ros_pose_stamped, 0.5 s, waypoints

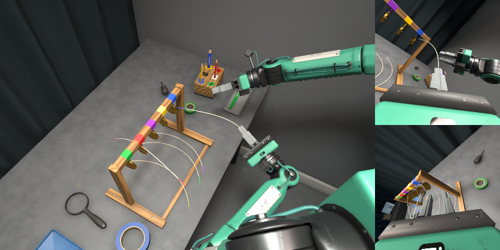R 692 144 257, 14 91 -40, 68 -38 -62, 26. L 535 87 214, 88 44 18, 29 -79 53, 0. Camera 54 366 964, 58 -11 -81, -17 -98 1
right_pose: {position: {x: 0.6920, y: 0.1443, z: 0.2568}, orientation: {x: -0.790, y: -0.276, z: -0.257, w: 0.484}}
right_gripper: {position: 0.0260}
left_pose: {position: {x: 0.5346, y: 0.0870, z: 0.2142}, orientation: {x: 0.555, y: 0.318, z: 0.768, w: 0.039}}
left_gripper: {position: 0.0000}

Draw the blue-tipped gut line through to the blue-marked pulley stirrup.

right_pose: {position: {x: 0.6919, y: 0.1435, z: 0.2566}, orientation: {x: -0.790, y: -0.277, z: -0.257, w: 0.484}}
left_pose: {position: {x: 0.5380, y: 0.0905, z: 0.2130}, orientation: {x: 0.557, y: 0.317, z: 0.767, w: 0.041}}
